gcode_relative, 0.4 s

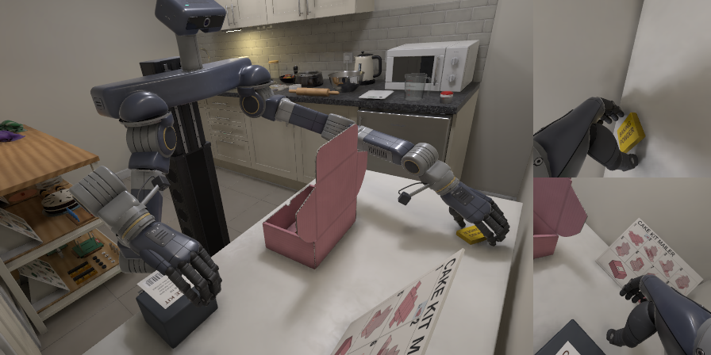R 441 -381 142, 17 5 -98, 95 26 17, 65, tips 15 7 124, 21 86 126, 4 87 126, -13 87 122, -27 89 109. L 791 223 17, 30 40 -87, -86 50 -7, 72, tips 14 -3 124, 21 -90 126, 4 -90 125, -12 -91 122, -28 -93 108. Base. Camera 828 -572 546, -62 65 -45, 76 65 -11

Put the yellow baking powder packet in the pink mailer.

T1 G91 G1 X-0.3 Y0.1 Z0.2 A0.0 B0.0 C0.0 S64.6
T2 G91 G1 X0.7 Y0.4 Z-0.5 A0.1 B0.1 C0.0 S48.7
T2 M100 (thumb) 0.3 -11.8 -0.1
T2 M100 (index) 0.0 11.2 0.0
T2 M100 (middle) 0.0 12.2 0.0
T2 M100 (ring) 0.0 12.4 0.0
T2 M100 (little) 0.1 15.9 2.0
